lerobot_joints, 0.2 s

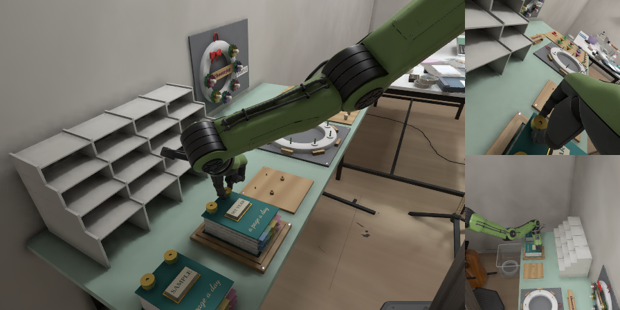R joints 27 35 46 -106 133, 371 -554 80, -4 -6 -100, -92 -39 6, 10, tips 15 29 124, 15 63 126, 6 45 63, -10 43 55. Torso joints 846. Base. Camera 719 -131 518, -56 -64 -53, -73 68 -5
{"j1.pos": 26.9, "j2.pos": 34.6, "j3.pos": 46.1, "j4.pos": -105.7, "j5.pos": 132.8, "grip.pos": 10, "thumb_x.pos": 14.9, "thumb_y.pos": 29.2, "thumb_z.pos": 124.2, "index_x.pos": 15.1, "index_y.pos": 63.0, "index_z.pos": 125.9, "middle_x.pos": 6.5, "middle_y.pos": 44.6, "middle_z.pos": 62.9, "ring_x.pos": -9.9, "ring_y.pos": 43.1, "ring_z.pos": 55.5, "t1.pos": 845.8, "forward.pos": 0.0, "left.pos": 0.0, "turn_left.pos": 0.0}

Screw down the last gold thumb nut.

{"j1.pos": 29.6, "j2.pos": 33.8, "j3.pos": 41.6, "j4.pos": -106.1, "j5.pos": 145.7, "grip.pos": 0, "thumb_x.pos": 16.0, "thumb_y.pos": 41.1, "thumb_z.pos": 120.6, "index_x.pos": 17.2, "index_y.pos": 47.8, "index_z.pos": 121.2, "middle_x.pos": 6.4, "middle_y.pos": 44.9, "middle_z.pos": 62.9, "ring_x.pos": -9.9, "ring_y.pos": 42.5, "ring_z.pos": 55.8, "t1.pos": 845.8, "forward.pos": 0.0, "left.pos": 0.0, "turn_left.pos": 0.0}
